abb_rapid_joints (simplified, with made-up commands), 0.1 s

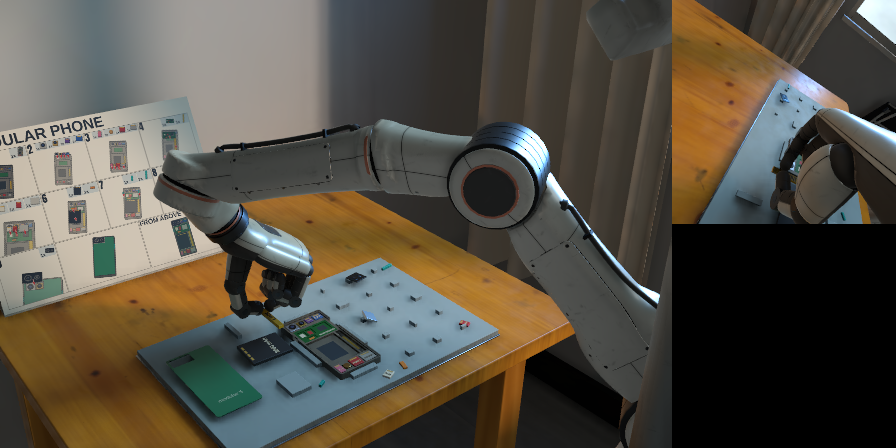R joints -45 35 72 -65 113 94, 560 346 796, 4 8 -100, 15 -99 -7, 0, tips 24 53 155, 26 78 157, 9 64 90, -15 60 80, -31 60 72. Torso joints 283. Camera -494 671 1511, 82 -35 -45, -39 -92 0
MoveAbsJ [-45.2,34.6,71.6,-64.6,113.4,93.7], v10, fine, tool0;
g_MoveTo 0.0;
Set_thumb [24.5,53.3,154.6];
Set_index [26.3,77.7,156.9];
Set_middle [9.2,63.7,89.7];
Set_ring [-14.5,60.2,79.8];
Set_little [-31.2,59.7,72.2];
Set_torso [283.4];

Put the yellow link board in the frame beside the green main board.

MoveAbsJ [-43.9,24.5,85.8,-59.0,104.0,100.0], v600, fine, tool0;
Set_thumb [25.4,58.9,151.7];
Set_index [27.3,71.8,154.0];
Set_middle [9.2,63.2,90.0];
Set_ring [-14.8,60.6,79.6];
Set_little [-30.4,59.3,72.5];
